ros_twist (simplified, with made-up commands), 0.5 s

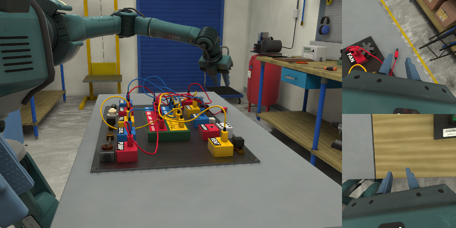R 330 -401 202, 38 18 -91, 42 -91 0, 36. L 537 571 129, 28 54 -79, 88 -47 -1, 36. Base. Camera 486 -611 336, -12 95 -27, 99 12 0

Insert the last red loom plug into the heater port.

right_twist: {linear: {x: 0.000, y: 0.000, z: 0.000}, angular: {x: 0.00, y: 0.00, z: 0.00}}
right_gripper: {position: 0.036}
left_twist: {linear: {x: 0.021, y: 0.055, z: -0.124}, angular: {x: 0.34, y: -0.12, z: 0.61}}
left_gripper: {position: 0.036}
cmd_vel: {linear: {x: 0.000, y: 0.000}, angular: {z: 0.000}}
